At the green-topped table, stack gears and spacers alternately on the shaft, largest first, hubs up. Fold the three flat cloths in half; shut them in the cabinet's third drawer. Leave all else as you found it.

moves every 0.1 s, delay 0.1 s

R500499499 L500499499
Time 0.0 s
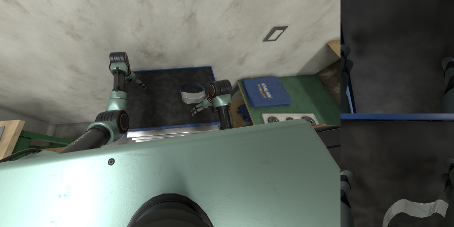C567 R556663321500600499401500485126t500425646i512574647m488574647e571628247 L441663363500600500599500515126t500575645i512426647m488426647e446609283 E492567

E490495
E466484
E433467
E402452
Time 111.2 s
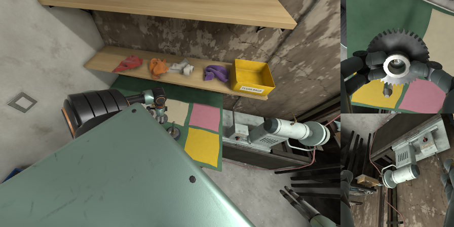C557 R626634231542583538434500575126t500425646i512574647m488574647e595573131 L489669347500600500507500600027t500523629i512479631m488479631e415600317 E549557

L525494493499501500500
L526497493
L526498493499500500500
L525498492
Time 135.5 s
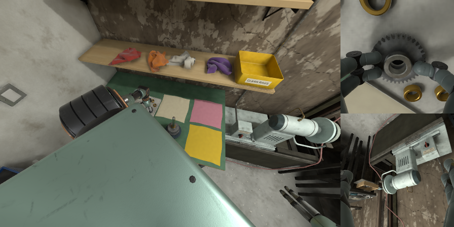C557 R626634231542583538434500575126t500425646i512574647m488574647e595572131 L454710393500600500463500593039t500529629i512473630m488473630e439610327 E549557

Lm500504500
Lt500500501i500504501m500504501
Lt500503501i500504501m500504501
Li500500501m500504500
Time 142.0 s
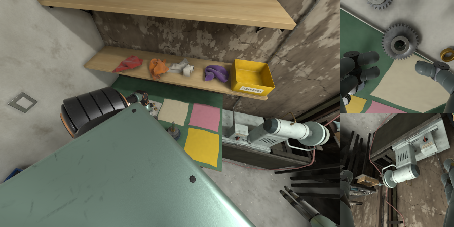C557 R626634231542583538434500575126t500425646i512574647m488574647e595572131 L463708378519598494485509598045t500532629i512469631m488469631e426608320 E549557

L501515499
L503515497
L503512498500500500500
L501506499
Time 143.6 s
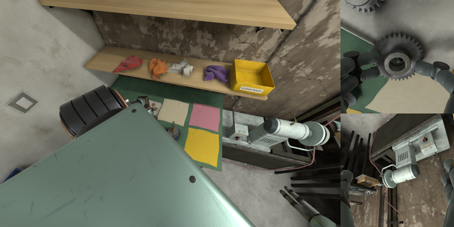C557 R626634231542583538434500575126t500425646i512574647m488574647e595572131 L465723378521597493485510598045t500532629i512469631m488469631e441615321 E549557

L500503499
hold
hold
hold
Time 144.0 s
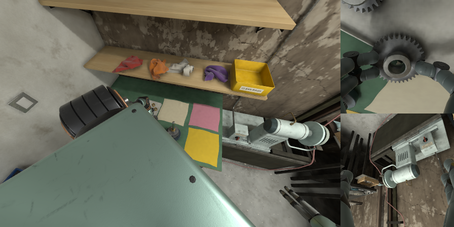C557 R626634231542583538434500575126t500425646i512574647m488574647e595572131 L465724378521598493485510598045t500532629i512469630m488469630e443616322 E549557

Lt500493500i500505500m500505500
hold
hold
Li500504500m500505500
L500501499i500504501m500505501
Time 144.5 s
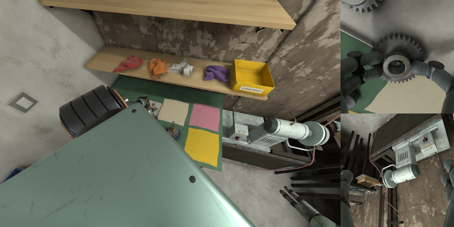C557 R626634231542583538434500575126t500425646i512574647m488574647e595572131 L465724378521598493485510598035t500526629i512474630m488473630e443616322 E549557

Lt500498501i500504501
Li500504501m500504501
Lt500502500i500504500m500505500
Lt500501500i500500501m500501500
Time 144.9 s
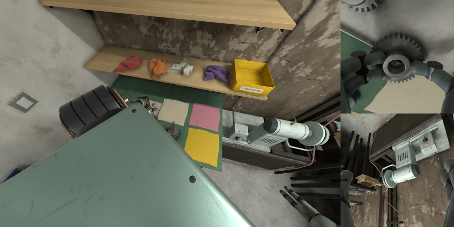C557 R626634231542582538434500575126t500425646i512574647m488574647e595572131 L465724378521598494485510598030t500525630i512477630m488478631e443616322 E549557

Lt500498498i500502499m500502499
Lt500493497i500503498m500503498
Lt500491497i500505498m500505498
hold
Li500507498m500507498
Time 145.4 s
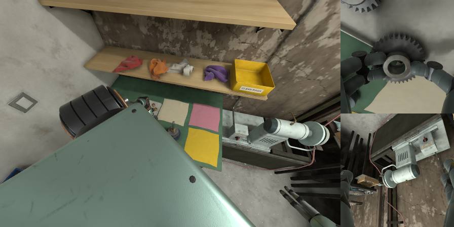C557 R626634231542583538434500575126t500425646i512574647m488574647e595572131 L465724378521598493485510598028t500523629i512478630m488479630e443616322 E549557

hold
Lt500493497
hold
L500500499
L499498499
L498496499
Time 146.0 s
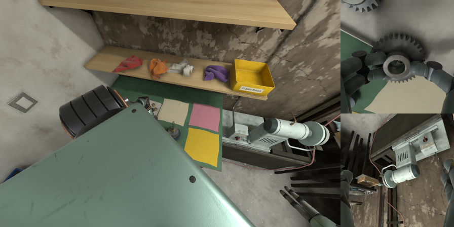C557 R626634231542583538434500575126t500425646i512574647m488574647e595572131 L465724378521598493485510598027t500523629i512478630m488479630e443616322 E549557

L498495500
L499493500
L499492500
L498492499
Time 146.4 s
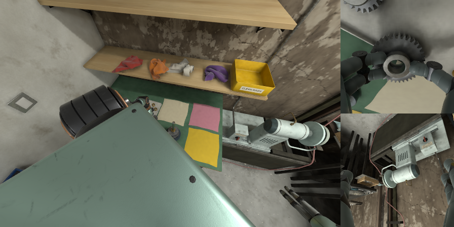C557 R626634231542583538434500575126t500425646i512574647m488574647e595572130 L464722378521598493485510598027t500523629i512478630m488479631e441615321 E549557

L498491500
L498491500
L499493499
L499494499
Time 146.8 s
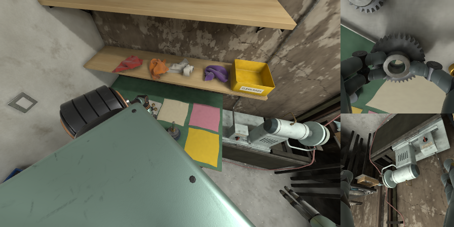C557 R626634231542583538434500575126t500425646i512574647m488574647e595572131 L464720378521598493485510598027t500523629i512479630m488479631e437614320 E549557

hold
hold
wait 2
L499498500500500501500
L499497500501500502500
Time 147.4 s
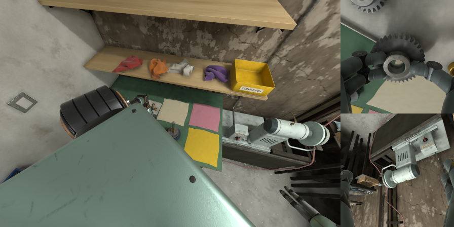C557 R626634231542583538434500575126t500425646i512574647m488574647e595572131 L464719378521598493485510598027t500523629i512479630m488479631e436614320 E549557

L499496499501500503500
L499495499501500503500
L499494499501500504500
L499493499502500505500
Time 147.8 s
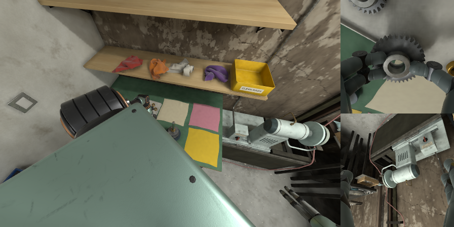C557 R626634231542583538434500575126t500425646i512574647m488574647e595572130 L463718378516598494485508598027t500523629i512479630m488479631e435614319 E549557

L499493499502500505500
L499493498502500505500t500493498i500507497m500508496
L500492498502500505500
L500491498501500506500
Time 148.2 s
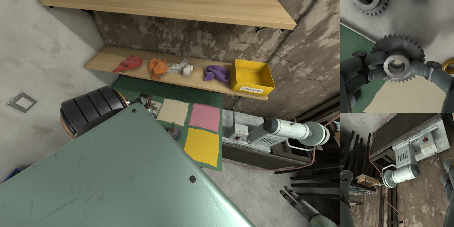C557 R626634231542583538434500575126t500425646i512574647m488574647e595572130 L463716378508600497484504599027t500524629i512479630m488479631e433614318 E549557

L500490498501500506500
L500490498502500504500
L500490497501501502500
L502490495500502501500
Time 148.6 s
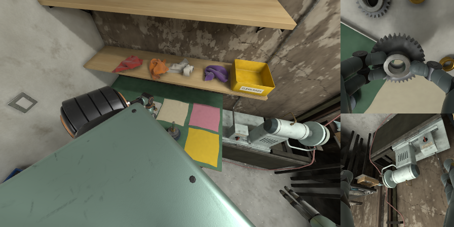C557 R626634231542583538434500575126t500425646i512574647m488574647e595572130 L463712377501600499484501599027t500524630i512479630m488479631e431613317 E549557

L504489493500503501500
L506487491500503500500
L507487489500502500500
L508488489500502500500
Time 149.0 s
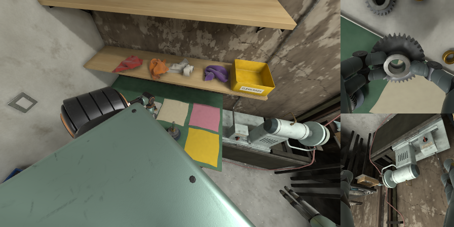C557 R626634231542583538434500575126t500425646i512574647m488574647e595572130 L465708374500600499488501599027t500524630i512479630m488479631e428612315 E549557

L508489490500502500500
L507489491500502499500
L505491492
L504493494500501500500
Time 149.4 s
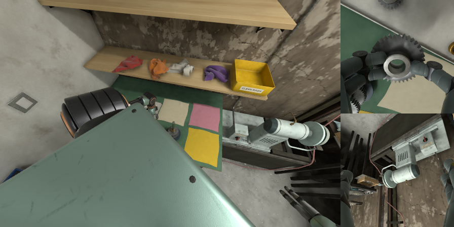C557 R626634231542583538434500575126t500425646i512574647m488574647e595572131 L468704370501600500491500600027t500524630i512479630m488479631e425611314 E549557

L503494496
hold
hold
hold
L500496498
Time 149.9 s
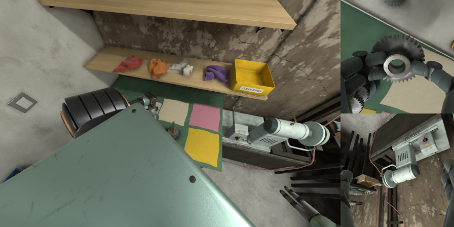C557 R626634231542583538434500575126t500425646i512574647m488574647e595572131 L470703369500600499492501600027t500524630i512479630m488479631e424610314 E549557

L501494497
L502492497500501500500
L502490496
L503488495
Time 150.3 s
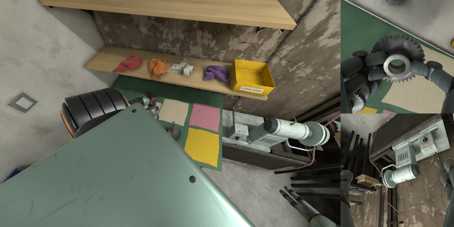C557 R626634231542583538434500575126t500425646i512574647m488574647e595572131 L470701369500600500492501600027t500524630i512479630m488479631e423610314 E549557

L504486494500501500500
L505485494
L506483493500501500500
L507482491500502500500
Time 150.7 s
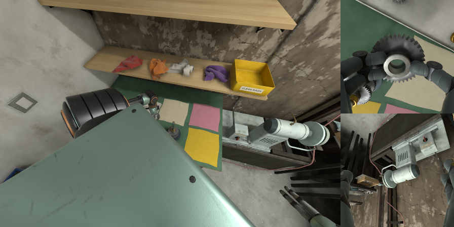C557 R626634231542583538434500575126t500425646i512574647m488574647e595572131 L472695366500600500494500600027t500524630i512479630m488479631e420607315 E549557

L508480491
L509480490500502500500
L509481490500502500500
L509482490
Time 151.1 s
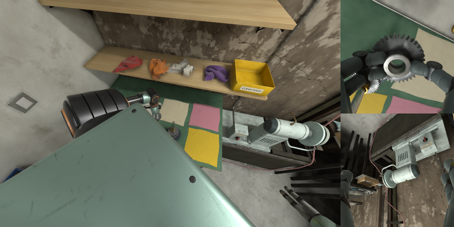C557 R626634231542583538434500575126t500425646i512574647m488574647e595572131 L476687362500600500497500600027t500524630i512479630m488479631e417603316 E549557

L510482490500502500500
L511482489
L510482489500502500500
L510483489500502500500
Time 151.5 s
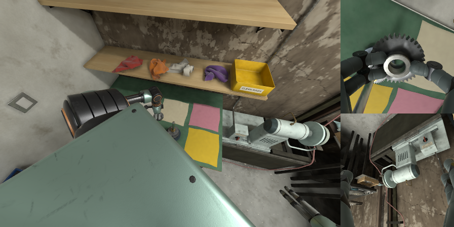C557 R626634231542583538434500575126t500425646i512574647m488574647e595572131 L481680358500600500499500600027t500524630i512479630m488479631e416601317 E549557

L511484489500502500500
L512483488500502500500
L513483487500502500500
L514484487500503499500
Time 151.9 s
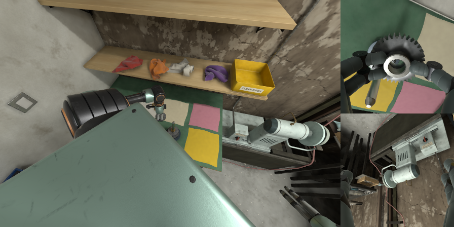C557 R626634231542583538434500575126t500425646i512574647m488574647e595572131 L486674354500600500502500600027t500524630i512479630m488479631e416601318 E549557

L514485488500503499500
L515489488500502500500
L516492488500502500500
L517494490
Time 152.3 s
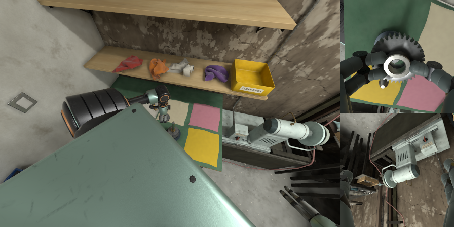C557 R626634231542583538434500575126t500425646i512574647m488574647e595572131 L493669348500600500506500600027t500524630i512479630m488479631e420607315 E549557

L518495490499501500500
L517497491
L515497492
L513497493
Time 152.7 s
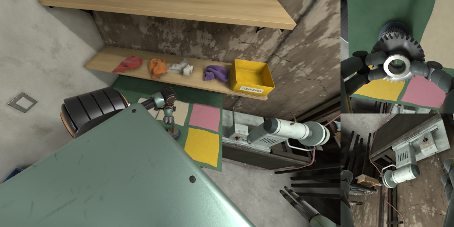C557 R626634231542583538434500575126t500425646i512574647m488574647e595572131 L501668345500600499507501600027t500524630i512479630m488479631e430617308 E549557

L512498495
L510498495
L509498496
L506498497
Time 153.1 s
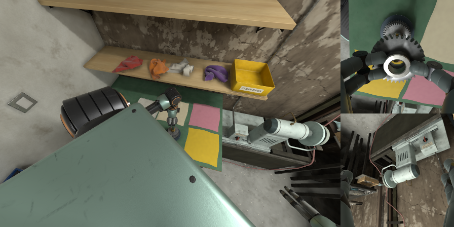C557 R626634231542583538434500575126t500425646i512574647m488574647e595572131 L506667343500600499507501600027t500524630i512479630m488479631e438623303 E549557

L504498498
L502498499
hold
hold
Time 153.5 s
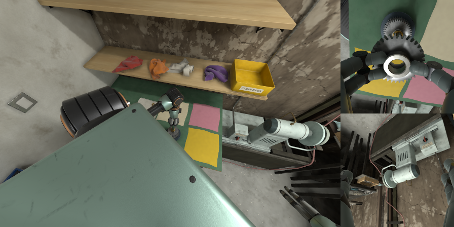C557 R626634231542583538434500575126t500425646i512574647m488574647e595572131 L508668342500600499507501600027t500524630i512479630m488479631e442625301 E549557

hold
hold
hold
L498498499
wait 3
L499502500
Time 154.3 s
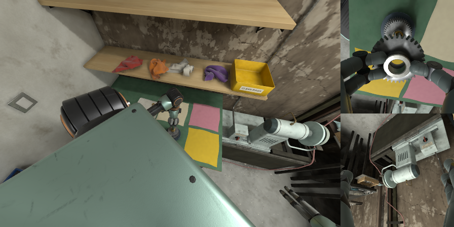C557 R626634231542583538434500575126t500425646i512574647m488574647e595572131 L508668342500600499507501600027t500524630i512479630m488479631e441625301 E549557

L499506500
L499508499500499499500
L499507499
L499506500
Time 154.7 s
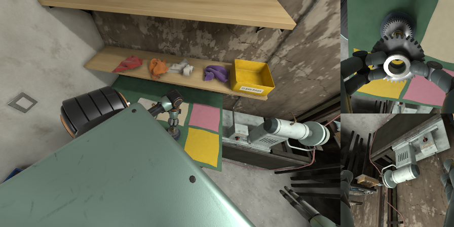C557 R626634231542583538434500575126t500425646i512574647m488574647e595572131 L508670342501600499507501600027t500524630i512479630m488479631e441625300 E549557

L499507500
L499511499
L499514499
L499514499
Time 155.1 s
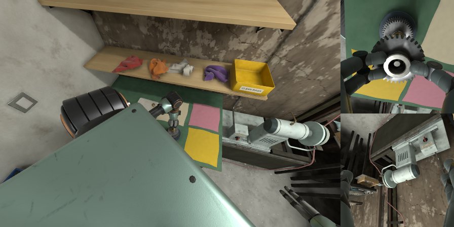C557 R626634231542583538434500575126t500425646i512574647m488574647e595572131 L508675342501600499506501600027t500524630i512479630m488479631e442626298 E549557

L499514499
L499514500
L499515500
L499514499
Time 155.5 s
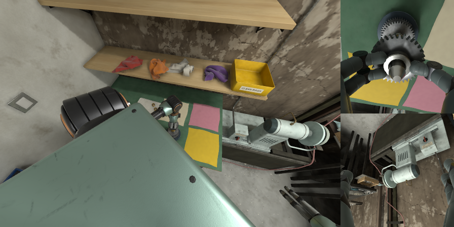C557 R626634231542583538434500575126t500425646i512574647m488574647e595572131 L508682342501600499507501600027t500524630i512479630m488479631e443627295 E549557

L499514499
L499515500
L499513500
L499507499
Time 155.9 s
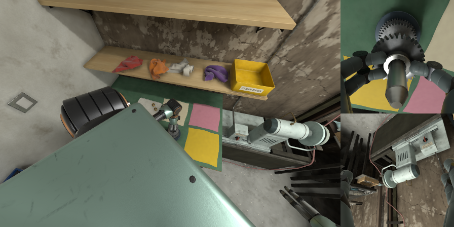C557 R626634231542583538434500575126t500425646i512574647m488574647e595572131 L508690342501600499506501600027t500524630i512479630m488480631e445628293 E549557

hold
hold
hold
L499499500t500496499i500504499m500504498
Lt500499500i500501500m500501500
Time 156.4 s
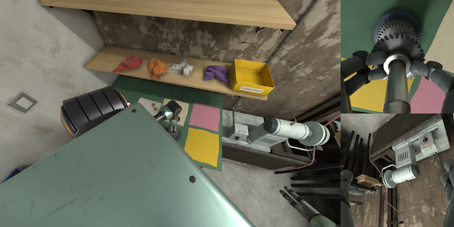C557 R626634231542583538434500575126t500425646i512574647m488574647e595572131 L508692342501600499507501600027t500524630i512479630m488480631e446628292 E549557

Lt500502500i500498500m500498500
Lt500503499i500497500m500497500
L498499499499500500500t500507500i500492500m500491500
Lt500505500
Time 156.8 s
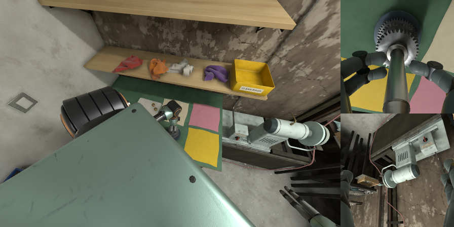C557 R626634231542583538434500575126t500425646i512574647m488574647e595572131 L508692342501600499507501600030t500525630i512478631m488478631e446628293 E549557

L499500500
Lm500498500
hold
hold
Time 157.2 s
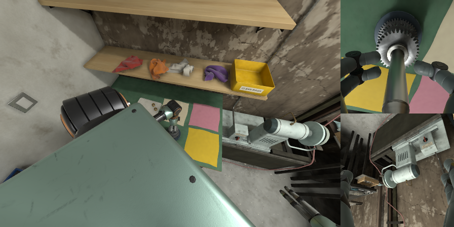C557 R626634231542583538434500575126t500425646i512574647m488574647e595572131 L508692342501600498507502600042t500530630i512471631m488471631e446628293 E549557

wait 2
L484498502501499500500
L469496503501498500500
L464495504501497500500
L465496505501496500500
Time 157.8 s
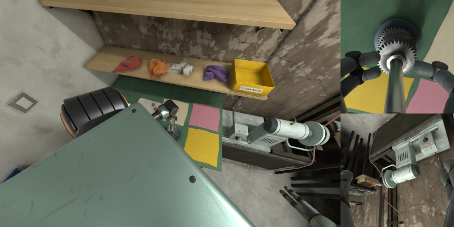C557 R626634231542583538434499575126t500425646i512574647m488574647e594572131 L501691343501600499505501600042t500530630i512471631m488471631e438625295 E549557

L472501507500491500500
L479505510500485500500
L482507511500482501500
L483507511500483501500
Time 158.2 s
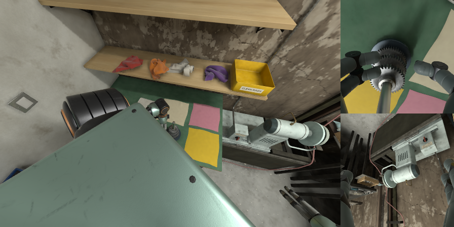C557 R626634231542582538434500575126t500425646i512574647m488574647e595572131 L490692346501600500491500600042t500530630i512471631m488471631e426618301 E549557

L483507511500483500500
L482506511500482499500
L482506511500482500500
L482507512501483500500
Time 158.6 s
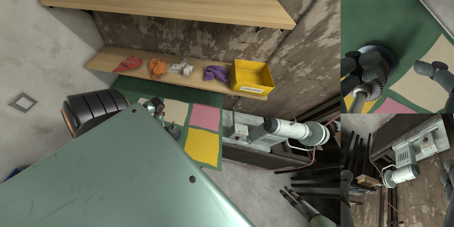C557 R626634231542583538434500575126t500425646i512574647m488574647e595572131 L482695351500600500464500593042t500530630i512471631m488471631e421613305 E549557

L482507511501483500500
L482506511500482500500
L482506511500482500500
L482507511500483500500
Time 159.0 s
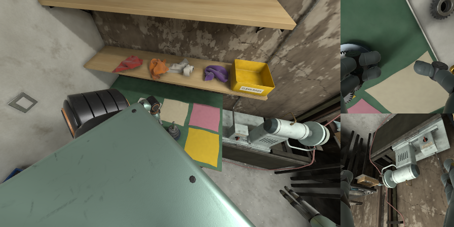C557 R626634231542583538434500575126t500425646i512574647m488574647e595572131 L474698357500600500441500580042t500530630i512471631m488471631e419609309 E549557

L482507511500483500500
L483507511500483500500
L483506511500483500500
L483506511501483500500
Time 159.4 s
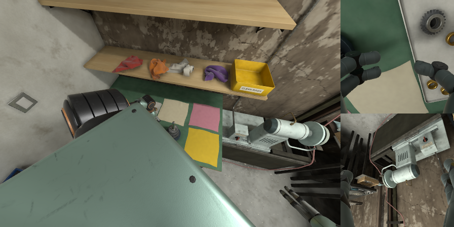C557 R626634231542583538434500575126t500425646i512574647m488574647e595572131 L467702362500600500421500562042t500530630i512471631m488471631e418607311 E549557

L483507510501483500500
L482507511500482500500
L483508511500482500500
L482511511500483500500
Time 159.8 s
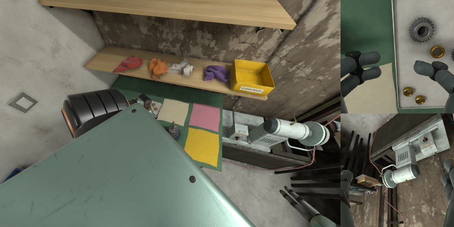C557 R626634231542583538434500575126t500425646i512574647m488574647e595572131 L459705367500600500408500538042t500530630i512471631m488471631e417606313 E549557

L483512510500483500500
L483512511501482500500
L482512511501482500500
L482512511500483500500
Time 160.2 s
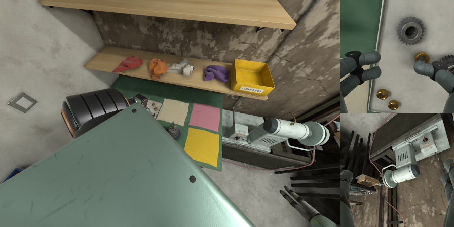C557 R626634231542583538434500575126t500425646i512574647m488574647e595572131 L452711372500600500401500512042t500530630i512471631m488471631e420607315 E549557

L483512511500483500500
L482512511500482500500
L482512511501482500500
L484511510501484500500
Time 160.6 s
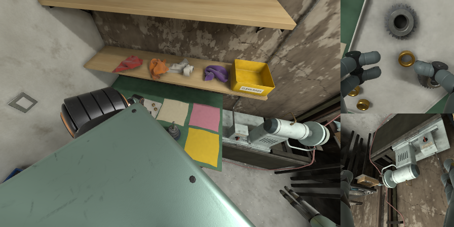C557 R626634231542583538434500575126t500425646i512574647m488574647e595572131 L444716377500600499401500485042t500530630i512471631m488471631e426610317 E549557

L489506506500490501500
L496501502
hold
hold
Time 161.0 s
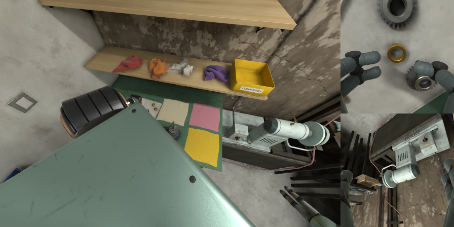C557 R626634231542583538434500575126t500425646i512574647m488574647e595572131 L439720380499600500405499469042t500530630i512471631m488471631e430611319 E549557

L499505499
L499511499501500499500
L501513499
L500512499
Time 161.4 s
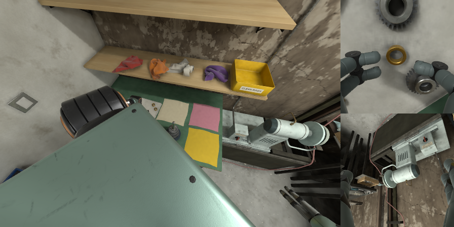C557 R626634231542583538434500575126t500425646i512574647m488574647e595572131 L439722380500600500405500470042t500530630i512471631m488471631e433612320 E549557

L500509499
L500508499
L499507499
L499506499
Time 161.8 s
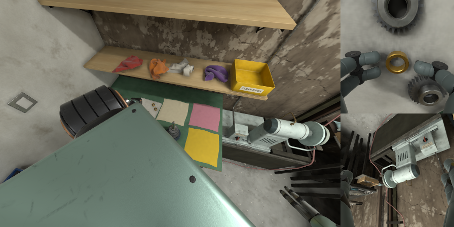C557 R626634231542583538434500575126t500425646i512574647m488574647e595572131 L439727380500600500405500470042t500530630i512471631m488471631e439614322 E549557

L500504499
hold
hold
hold
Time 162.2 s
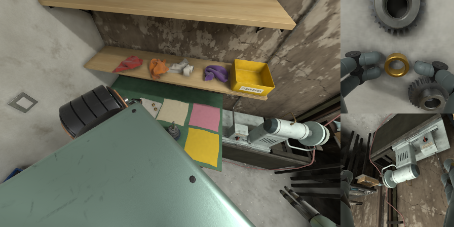C557 R626634231542583538434500575126t500425646i512574647m488574647e595572131 L439729380500600501405500470042t500530630i512471630m488471630e442614324 E549557

Lt500494500i500505500m500505500
hold
hold
Lt500497500i500505500m500505500
Lm500505500
